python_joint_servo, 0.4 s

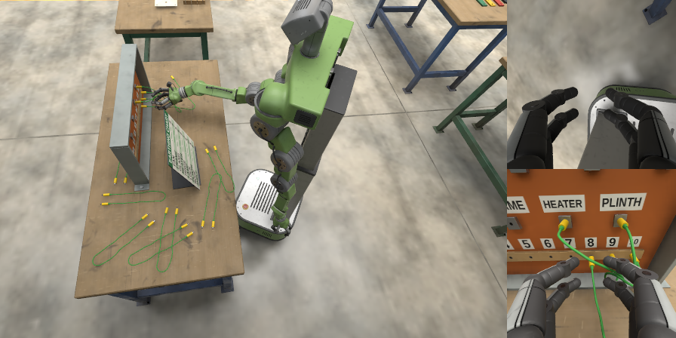R joints -13 15 24 52 48 -31 55, 759 28 959, 82 48 -32, 51 -86 0, 34, tips 18 -25 146, 18 25 147, -18 26 147, -18 -25 147. L joints -17 -40 20 19 -1 -19 -153, -147 275 491, -27 11 -96, 96 1 -27, 40, tips 18 28 147, 18 -28 147, -18 -28 147, -18 28 147. Torso joints 750. Base. Camera -42 848 2112, 12 -48 -87, -93 -37 8
right.servo_j([-0.219, 0.260, 0.428, 0.912, 0.843, -0.537, 0.954])
right.gripper.move(0.034)
right.move_thumb(0.018, -0.025, 0.146)
right.move_index(0.018, 0.025, 0.147)
right.move_middle(-0.018, 0.026, 0.147)
right.move_ring(-0.018, -0.025, 0.147)
left.servo_j([-0.297, -0.692, 0.352, 0.334, -0.015, -0.340, -2.669])
left.gripper.move(0.040)
left.move_thumb(0.018, 0.028, 0.147)
left.move_index(0.018, -0.028, 0.147)
left.move_middle(-0.018, -0.028, 0.147)
left.move_ring(-0.018, 0.028, 0.147)
torso.move(0.750)
base.move(0.000, 0.000, 0.000)

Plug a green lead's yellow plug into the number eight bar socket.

right.servo_j([-0.226, 0.338, 0.367, 0.854, 0.876, -0.496, 0.894])
right.gripper.move(0.024)
right.move_thumb(0.018, -0.020, 0.146)
right.move_index(0.018, 0.020, 0.147)
right.move_middle(-0.018, 0.020, 0.147)
right.move_ring(-0.018, -0.020, 0.147)
left.servo_j([-0.298, -0.692, 0.353, 0.334, -0.013, -0.340, -2.669])
left.move_index(0.018, -0.028, 0.146)
left.move_middle(-0.018, -0.028, 0.146)
left.move_ring(-0.018, 0.028, 0.146)
